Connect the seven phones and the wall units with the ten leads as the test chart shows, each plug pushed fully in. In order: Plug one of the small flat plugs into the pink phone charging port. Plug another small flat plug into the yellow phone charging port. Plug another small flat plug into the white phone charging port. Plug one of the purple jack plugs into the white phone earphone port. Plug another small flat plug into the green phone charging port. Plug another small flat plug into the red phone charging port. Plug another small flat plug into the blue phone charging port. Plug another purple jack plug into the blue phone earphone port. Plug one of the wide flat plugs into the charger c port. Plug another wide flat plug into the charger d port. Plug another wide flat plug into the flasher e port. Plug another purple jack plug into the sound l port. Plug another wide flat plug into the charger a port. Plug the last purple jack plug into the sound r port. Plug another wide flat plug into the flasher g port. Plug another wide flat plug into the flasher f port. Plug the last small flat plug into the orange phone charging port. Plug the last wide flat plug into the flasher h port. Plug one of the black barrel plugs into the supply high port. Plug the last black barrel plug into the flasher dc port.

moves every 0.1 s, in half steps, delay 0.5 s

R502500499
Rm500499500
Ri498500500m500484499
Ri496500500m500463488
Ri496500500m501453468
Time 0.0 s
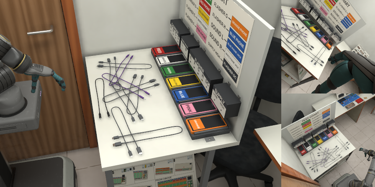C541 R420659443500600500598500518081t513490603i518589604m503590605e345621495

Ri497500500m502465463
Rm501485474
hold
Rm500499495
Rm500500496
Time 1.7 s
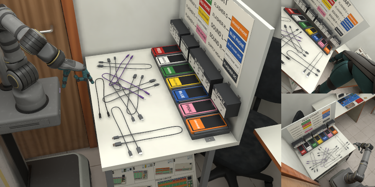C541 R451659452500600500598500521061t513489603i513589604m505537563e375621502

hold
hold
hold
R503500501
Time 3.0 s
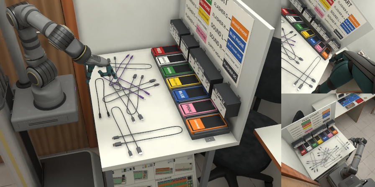C541 R464659456500600500598500522061t513489603i513589604m505537563e388621505

B500478501
hold
hold
hold
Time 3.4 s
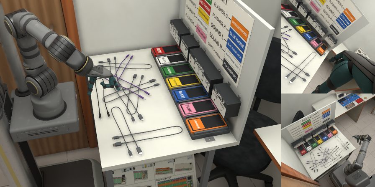C541 R469659435500600500598500522061t513489603i513589604m505537563e393621485

hold
hold
hold
hold
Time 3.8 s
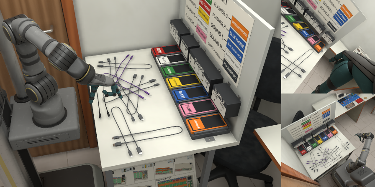C541 R471659430500600500598500522061t513489603i513589604m505537563e394621480

R504514505503486501500t500505501i500495501
R507528512505472502500t500509500i500490499
R511548521508456503500t500511495i500488493
R512560528511444504500t500513489i500487487
R514570533511436506500t500512488i500490489
R517574539512434508500t500511491i500490494
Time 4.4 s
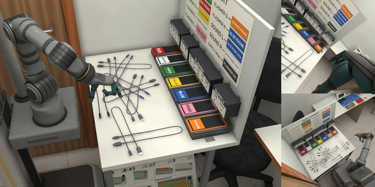C541 R470659430500600500598500522061t513489603i513589604m505537563e394621480

R518576542510434509500t501511495i501490498
R519578544509434511500t501509498i501495499
R519580544509434511500t501505500i501495500
R520584546507434512500t500501500i500495500
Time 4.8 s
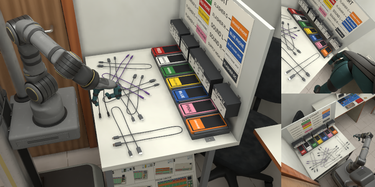C541 R472667434497600505588500548036t513505597i513571595m505537563e401621475

R520586546507436512500i500496500
R518588547505436511500t500501500
R517590545503434512500t500504500
R516592541501434513500t500502499i500497499
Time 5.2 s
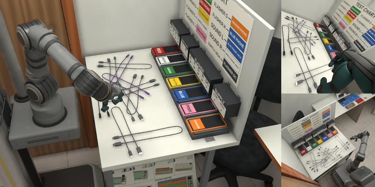C541 R474681442489599508562500578019t514518590i514561591m505537563e413623470

R517596539501434513500t501508497i502491496m500500498
R514600538501438513500t500501500i500498500m501500500
R512612532499450509500t500500501i499503501
R510620528499466507500i499505502m500500501
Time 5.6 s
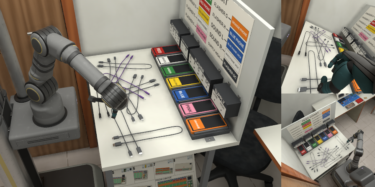C541 R477694449480598507532500595016t514518591i514557592m505537563e422627466

R506612519
R505590511
R502554504
R501526502499500498500
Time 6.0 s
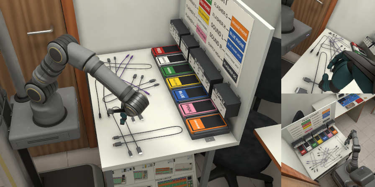C541 R479711455472596498492500600008t514524589i515552590m505536561e435634465

hold
hold
hold
R472502490t500503500i500497500
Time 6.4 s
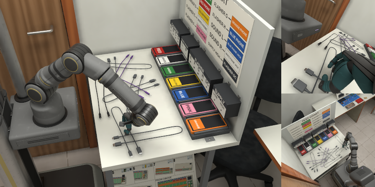C541 R481730459469595493477499597012t514522591i514557592m505536562e445643464

R442504481t501504499i501496499m500500499
R419510474500498500500t500502500i500498500m500501500
R419516474t501504498i501496498m500500499
R437520479t501509496i502491496m500500498
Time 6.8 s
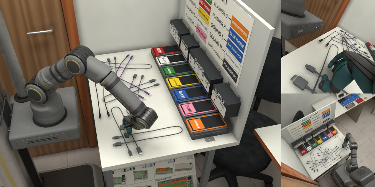C541 R481733459470595493477500597012t514522591i514557592m505536562e446644463

R460522487t500499500i500499500m500500501
R480520493i499504502
R495516498
R504508500t500498501
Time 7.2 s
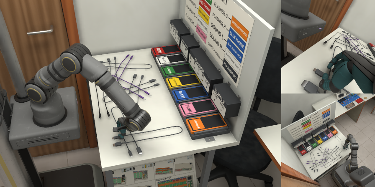C541 R471735456470595493477500597008t514525590i515554591m505537562e441640462

R514504503
R518500505
R520500507
R519500505
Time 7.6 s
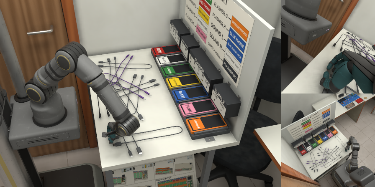C541 R464738454470595493476500597004t515527589i515551590m505537562e440639461

R519500505
R521500504
R521500504
R519500505
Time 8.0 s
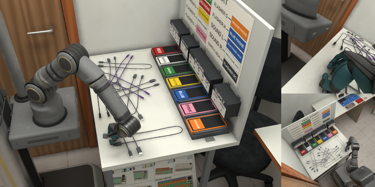C541 R466739455470595493476500597008t515525590i515554591m505537563e442641461

R520500507
R520500507
R519500505
R512500503t499499501
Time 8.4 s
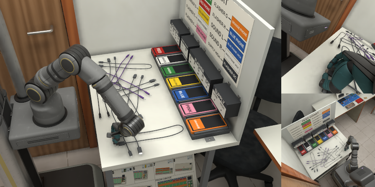C541 R469739455470595493476500597008t515525590i515554591m505537563e443642461

R507498501
hold
hold
hold
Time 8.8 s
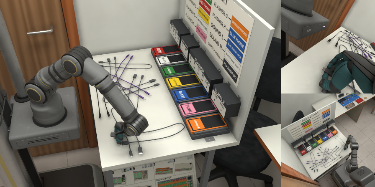C541 R473739456470595493476500597008t515525590i515554591m505537563e444643461

Rt499500500
hold
R504502500500504500500
R510504502500508500500
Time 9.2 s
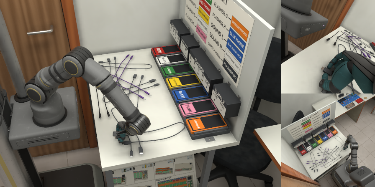C541 R474739456470595493476500597009t515524591i515554591m505537563e445644461

hold
hold
Rt499500500
hold
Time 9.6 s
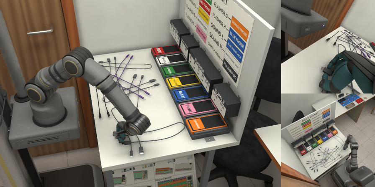C541 R474739456470595493476500597009t514524591i515554591m505537563e445644461

hold
Rt499501500i500499500
Rt499504500i500495500
Rt500504500
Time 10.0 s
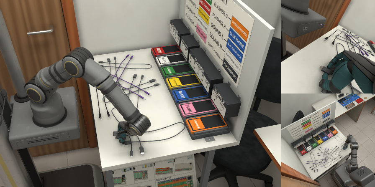C541 R475739457470595494480500598008t515525590i515554591m505537563e445644461

Ri501495500
Ri501495500
Rt500502498i501496498m500500499
Rt501509495i502491494m500500497
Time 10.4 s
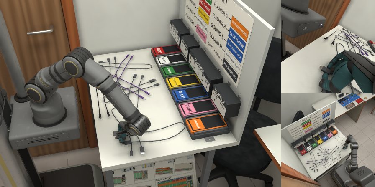C541 R475739457470595494480500598007t515525590i515554591m505537563e445644461

Rt502515492i503487491
Rt501511495i501490494m500500497
Rt501506497i501494496m500500497
Rt500504498i501496498
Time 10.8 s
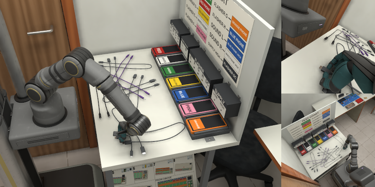C541 R475739457470595494480500598003t515528590i516549592m505537563e445644461

R500496500m500500497
R500490500
R500484500t501507498i501493498m500500498
R500480500m500500498
